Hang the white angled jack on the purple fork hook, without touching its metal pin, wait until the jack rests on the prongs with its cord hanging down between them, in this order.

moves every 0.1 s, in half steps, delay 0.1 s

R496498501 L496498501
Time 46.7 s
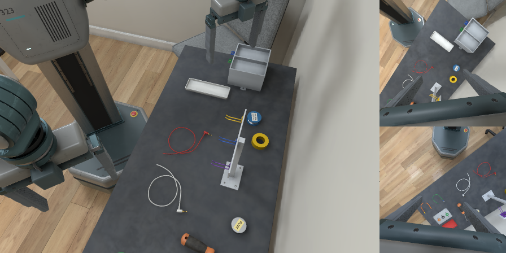C558 R443627291500600500589500545128e363583313 L526631392500600500589500546128e517554477

L497498503
L500500506
L505502514497500500500
L508508525
L512514535494498500500
L516522542493498501500
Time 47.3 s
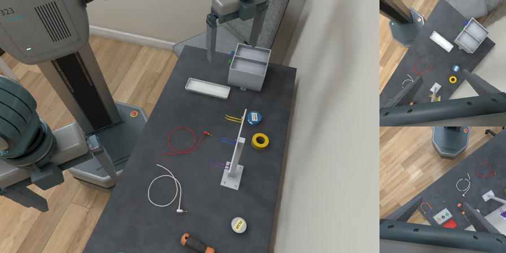C558 R443627291500600500589500545128e363583313 L527632395500600499589501546128e518557481

L517528546490498501500
L514538549489500502500
L509546546487502503500
L502554541487504503500e519594566
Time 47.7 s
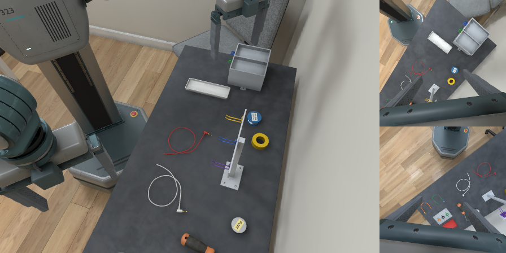C558 R443627291500600500589500545128e363583313 L531638403499600492589505546128e520569493

L492562531484506503500e518604559
L482568519483510505500
L473570503481512503500
L462568488480516504500
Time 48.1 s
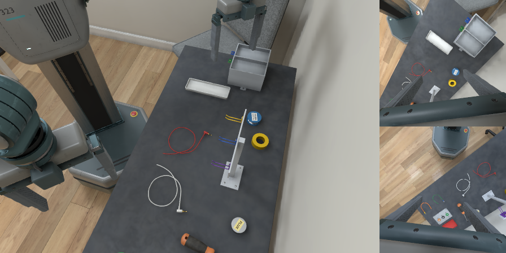C558 R442627291500600500589500545128e363583313 L530647407496599484590511542128e523588503

L455564473480518504500
L446558460479520503500e517622493
L441552451480520502500e515618484
L435542445479520500500e512616474
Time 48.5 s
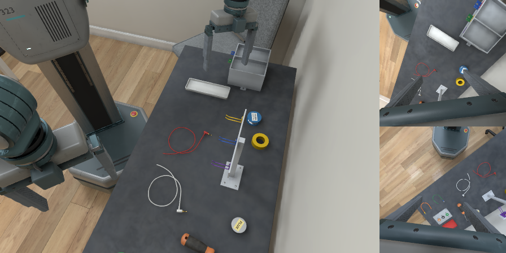C558 R443627291500600500589500545128e363583313 L523658402492596473593517531128e526608503

L436532442479522500500e511610464
L436524442480520499500e508602455
L441516445483520499500e508586455
L448508450486516499500
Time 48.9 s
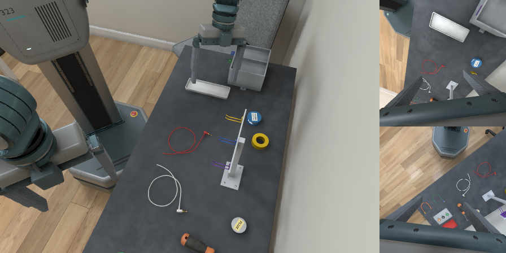C558 R443627291500600500589500545128e363583313 L513664392488593464596519519128e527624498

L456504459487514498500
L465500470489510499500
L478498482
R497498503
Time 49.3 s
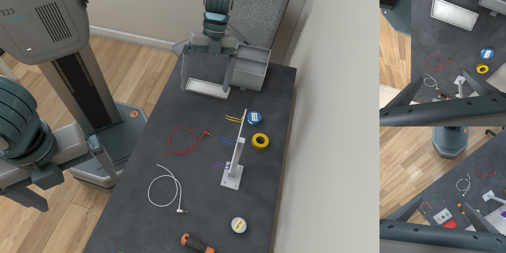C558 R443627291500600500589500545128e363583313 L506665385486590459598520510128e528630493

hold
hold
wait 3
L494496502
hold
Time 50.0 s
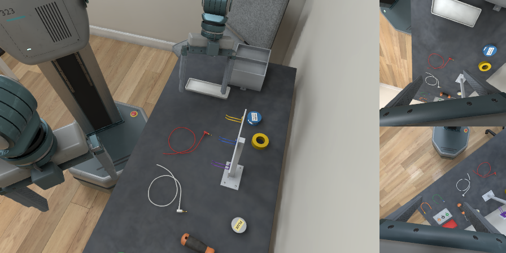C558 R443627291500600500589500545128e363583313 L506665385486590458598520509128e528631493

hold
hold
L497498503
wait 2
L491500490501502499500
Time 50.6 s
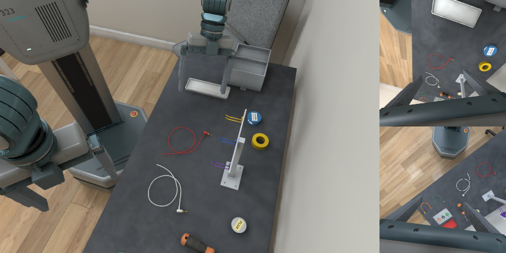C558 R443627291500600500589500545128e363583313 L506665385486590458598520509128e528631493

L483504475504502499500
L470510451507504496500
L459516432509504495500
L447522410510506494500
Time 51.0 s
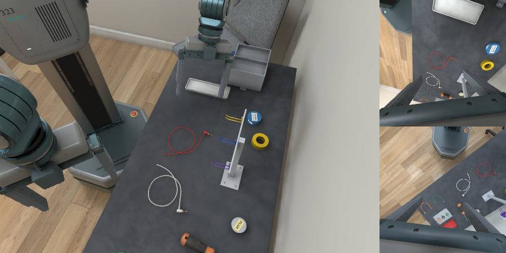C558 R443627291500600500589500545128e363583313 L502666379486591461598518508128e529640480

L441526397513506494500
L439528389515508492500e488538321
L439532386516508491500e488506332
L443534385515508490500e483492344
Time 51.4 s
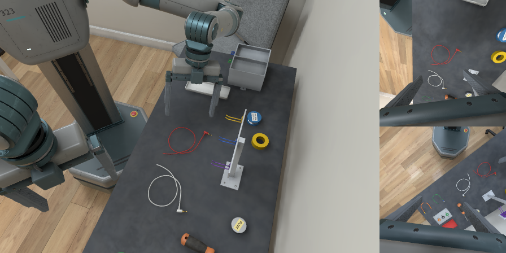C558 R443627291500600500589500545128e363583313 L492672360488595471599514505128e528648452

L446538385513508491472e476490353
L452542385515510492500e472482359
L455546385515510492500e464478363
L460550386516510491500e456482366
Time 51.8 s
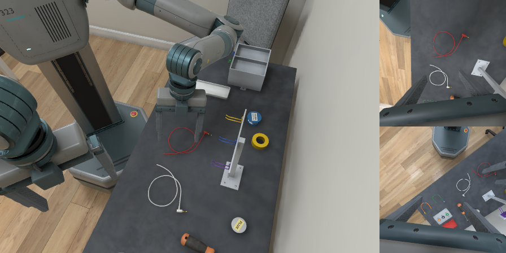C558 R443627291500600500589500545128e363583313 L486678343491597479600510501100e524645429

L464556387516510491500e443494366
L471562389518510490500
L478568394519510488500
L489570406519510488500
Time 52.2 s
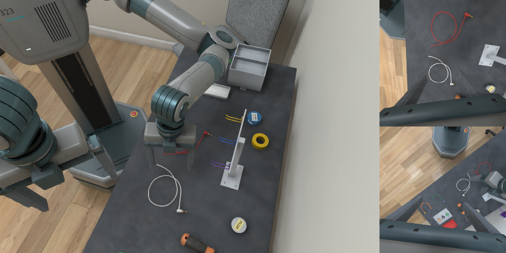C558 R443627291500600500589500545128e363583313 L480689323496600492600504496100e514644408

L496568423518510490500
L503556446513508491500
L506544465509506495500
L505526482504504496500
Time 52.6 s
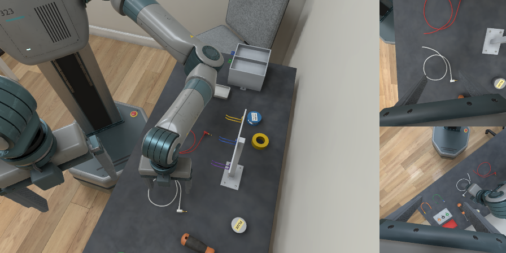C558 R442627291500600500589500545128e363583313 L481698314500600500600500491100e505644395

L503514492
hold
hold
hold
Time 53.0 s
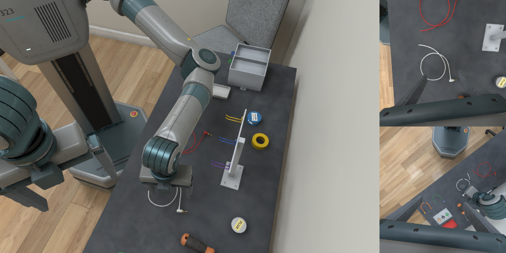C558 R442627291500600500589500545128e363583313 L481700313500600500600500491100e504644394

hold
hold
L509506495500500500460
L519516488500500500460
L528530483500498500460
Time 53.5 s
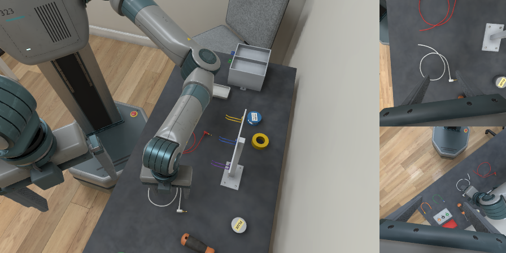C558 R442627291500600500589500545128e363583313 L483701312500600501600500491060e503645393

L531538481500498500460
L525540486500500500468
L518538490
L507530496499500499500
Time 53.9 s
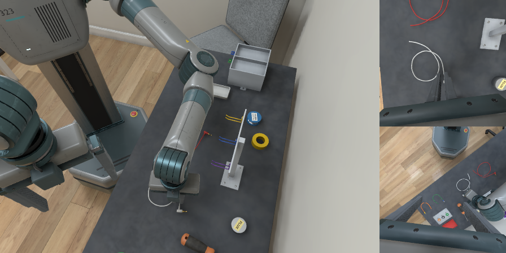C558 R443627291500600500589500545128e363583313 L487707309500600501600500491010e502646392

L501524499
L500518500
L499514501
hold
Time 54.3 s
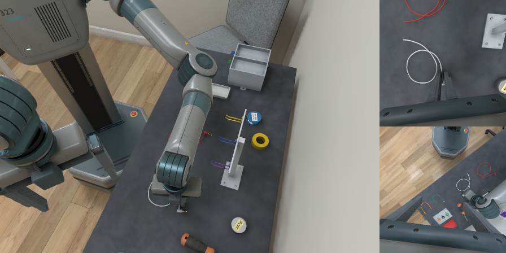C558 R443627291500600500589500545128e363583313 L488711309500600501600500491010e501648393

hold
hold
L499498501500500500490
hold
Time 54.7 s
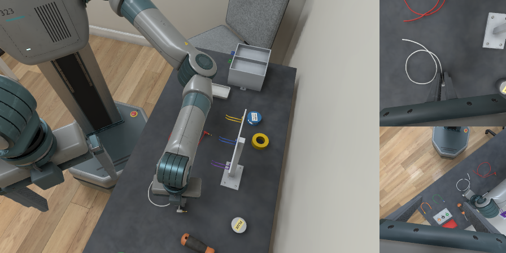C558 R442627291500600500589500545128e363583313 L488712309500600501600500491002e501648393

hold
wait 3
L498488504496498498500
L498480510492496497500
L498470513485492495500
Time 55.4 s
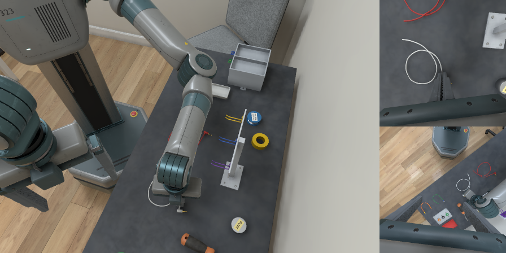C558 R443627291500600500589500545128e363583313 L488711309501600500600499492002e502648394

L499466514479486492500
L502460514471482488500
L503454516467480487500
L503450519463478485500
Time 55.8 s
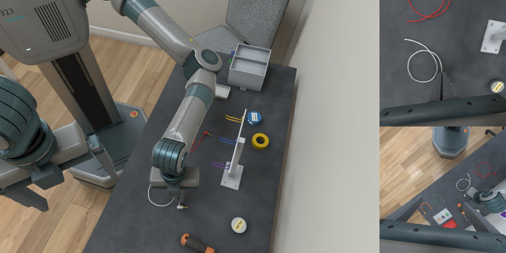C558 R443627291500600500589500545128e363583313 L488705311508599485600492501002e508650402

L504446520463476485500
L506442519461476483500e533504556
L507440520461476483500
L509438519461476483500
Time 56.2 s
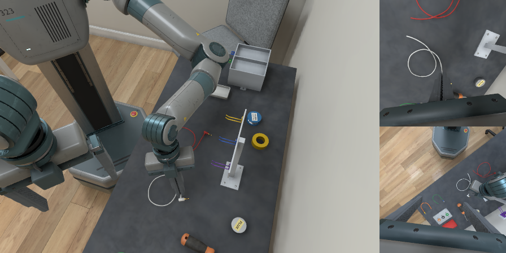C558 R443627291500600500589500545128e363583313 L489696314520592466597485517002e514651411

L510438520463476485500
L512436519463476485500
L513438518463478485500
L515436516461478483500
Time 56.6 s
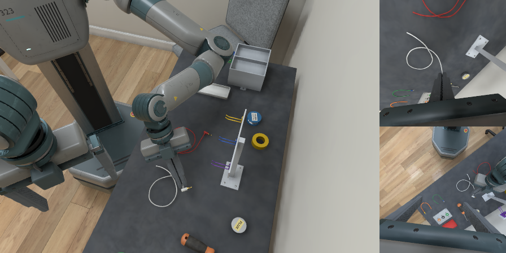C558 R443627291500600500589500545128e363583313 L492686317533581451593483533002e516652418

L516436515461476483500
L516438515461476483500
L516440515461476483500
L518440514460476482500e498512510
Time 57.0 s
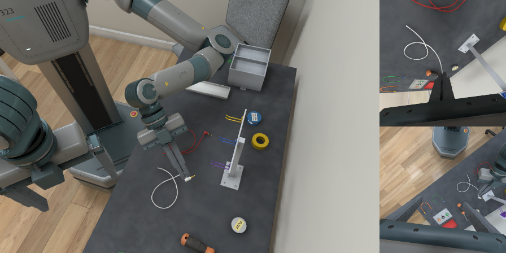C558 R443627291500600500589500545128e363583313 L494678319544568442587483547002e517654421

L518442511460476482500
L519444510460476482500
L519448507461476483500
L521450506461476483500
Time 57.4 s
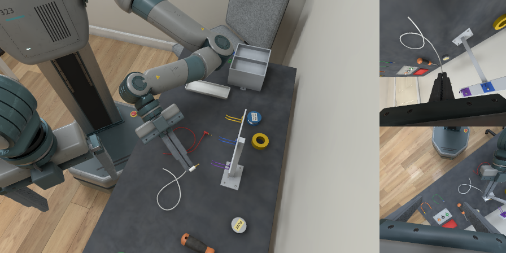C558 R443627291500600500589500545128e363583313 L498668321560547435577488563002e516656422

L521454506461476483500
L520460504463478485500
L515468502468482485500e486518491
L511476501475486490500e489512491
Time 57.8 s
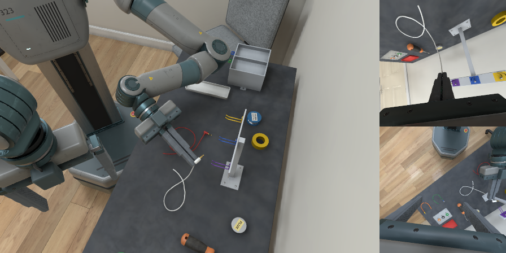C558 R443627291500600500589500545128e363583313 L502662322571529436568496573002e514660422

L508482501482490492500
hold
L501494501495496497500
hold
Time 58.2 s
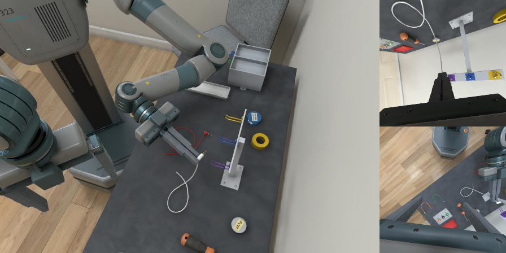C558 R443627291500600500589500545128e363583313 L503660321575521437565500576002e513661421

hold
hold
hold
hold
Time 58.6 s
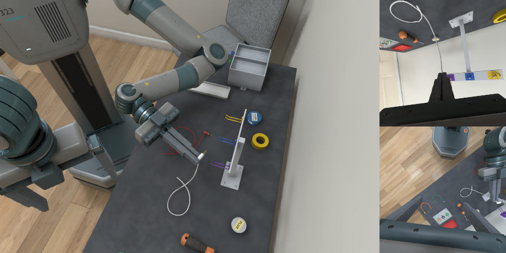C558 R443627291500600500589500545128e363583313 L503660321575521437564500577002e513661421

L500496500
L506496498
L516498494
L525498492
L530498489
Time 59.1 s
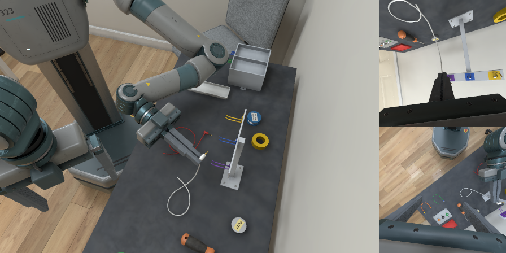C558 R443627291500600500589500545128e363583313 L505660321575521437564500577002e514661421

L530498492
L527498492
L523502493
L523504493
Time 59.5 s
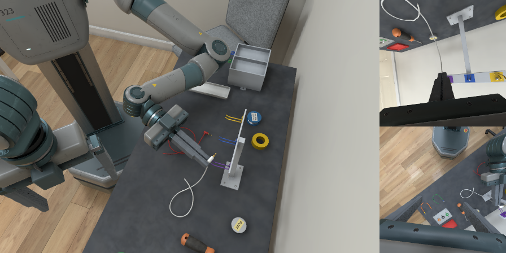C558 R443627291500600500589500545128e363583313 L510660319575521437564500577002e515660424

L522506494
L522504494
L519502494
L514502495e507492505
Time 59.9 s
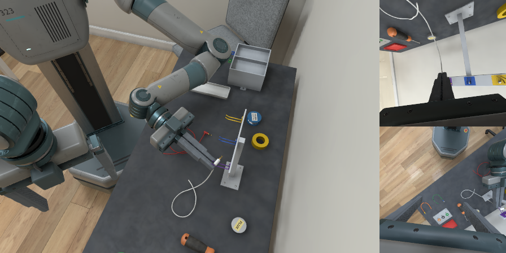C558 R443627291500600500589500545128e363583313 L515661318575521437564500577002e516660425

L510502496
hold
L501500499
hold
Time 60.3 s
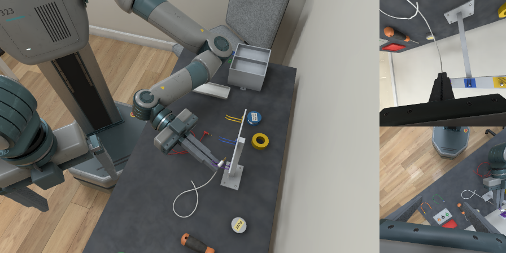C558 R443627291500600500589500545128e363583313 L516662317575521437564500577002e517659426

L499498501
hold
hold
L499498501500500500516
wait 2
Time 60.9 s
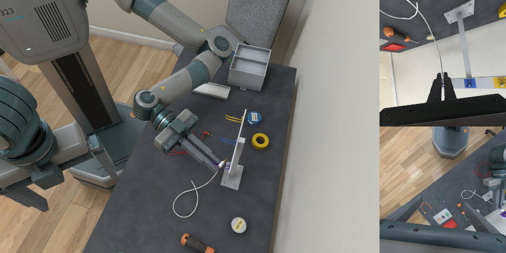C558 R443627291500600500589500545128e363583313 L516662317575521437564500577018e517659426

hold
L496498501500500500506
L494498502
L488500508500500500511
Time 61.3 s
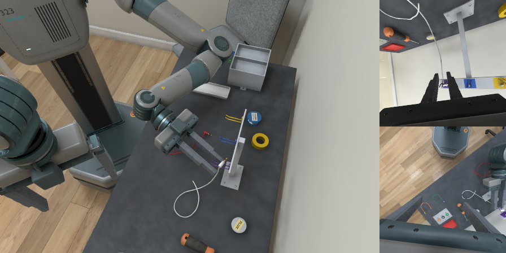C558 R443627291500600500589500545128e363583313 L516662317575521437564500577035e517659426

L481502514
L467504523
L451506532
L440506537
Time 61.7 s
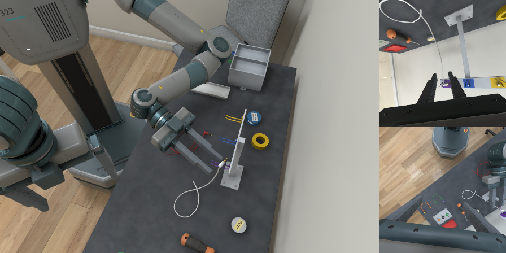C558 R443627291500600500589500545128e363583313 L512663320575521437564500577035e516661426

L431504540e482520486
L434502537
L444500531
L462500520
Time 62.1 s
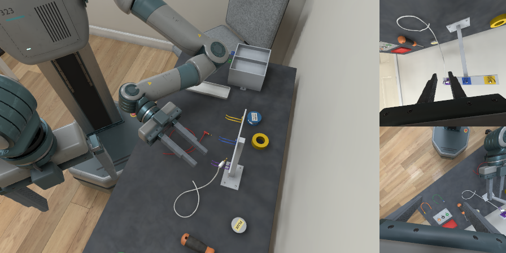C558 R443627291500600500589500545128e363583313 L502664326575521437564500577035e513664425

L478498511
hold
hold
hold
